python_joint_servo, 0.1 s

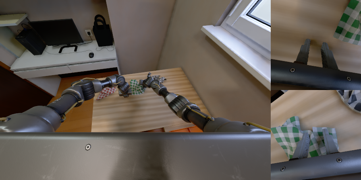R joints 36 2 -42 47 -13 -39 58, 682 -77 58, 56 17 -81, 0 -98 -21, 31. L joints 54 8 -88 57 -58 -32 137, 542 89 37, 16 -1 -99, 13 -99 4, 26. Torso joints 924. Base. Head 0 58. Camera 119 0 825, 53 0 -85, 0 -100 0
right.servo_j([0.631, 0.040, -0.741, 0.823, -0.223, -0.680, 1.018])
right.gripper.move(0.031)
left.servo_j([0.950, 0.136, -1.543, 0.995, -1.005, -0.564, 2.384])
left.gripper.move(0.026)
torso.move(0.924)
base.move(0.000, 0.000, 0.000)
head.move(0.000, 1.014)

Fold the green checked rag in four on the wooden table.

right.servo_j([0.639, 0.031, -0.741, 0.798, -0.221, -0.669, 1.015])
left.servo_j([0.949, 0.137, -1.543, 0.996, -1.004, -0.565, 2.385])
